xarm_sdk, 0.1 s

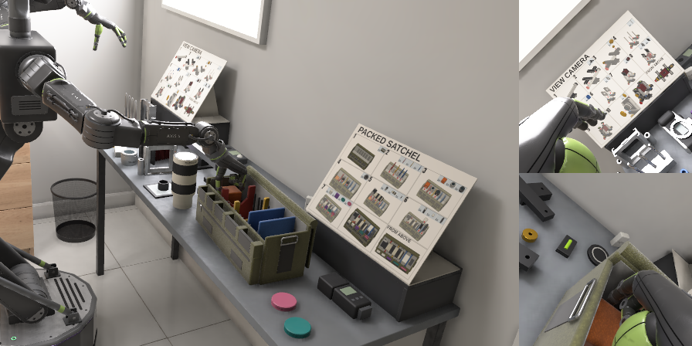R 519 -555 106, 0 -6 -100, 100 -8 0, 33, tips 15 15 124, 15 81 125, 6 45 63, -10 43 56, -22 42 51. L 420 353 372, 17 -2 -99, -97 17 -17, 96, tips 15 12 123, 21 -106 124, 4 -106 125, -13 -107 122, -28 -104 102. Base. Camera -289 -1872 814, 53 76 -38, 84 -52 12
right.set_servo_cartesian([519.0, -555.5, 106.1, -180.0, 3.2, 85.2])
right.set_gripper_position(288)
right.move_thumb(14.5, 15.3, 124.2)
right.move_index(14.8, 80.7, 125.4)
right.move_middle(6.4, 45.0, 62.7)
right.move_ring(-10.4, 42.6, 55.8)
right.move_little(-22.1, 42.0, 51.1)
left.set_servo_cartesian([420.2, 353.1, 372.2, -170.2, 0.7, -99.5])
left.set_gripper_position(850)
left.move_thumb(15.0, 12.0, 123.1)
left.move_index(21.1, -105.7, 124.2)
left.move_middle(4.0, -106.2, 125.3)
left.move_ring(-12.6, -106.9, 121.5)
left.move_little(-28.2, -104.4, 102.2)
base.move(0.0, 0.0, 0.0)

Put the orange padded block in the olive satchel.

right.set_servo_cartesian([518.2, -555.0, 73.7, -180.1, 3.3, 85.2])
right.set_gripper_position(152)
right.move_thumb(16.2, 33.3, 121.2)
right.move_index(16.1, 62.7, 122.4)
right.move_ring(-10.6, 42.8, 55.4)
right.move_little(-21.7, 42.0, 51.1)
left.set_servo_cartesian([420.2, 353.5, 372.3, -170.2, 0.6, -99.5])
base.move(0.0, 0.1, 0.0)
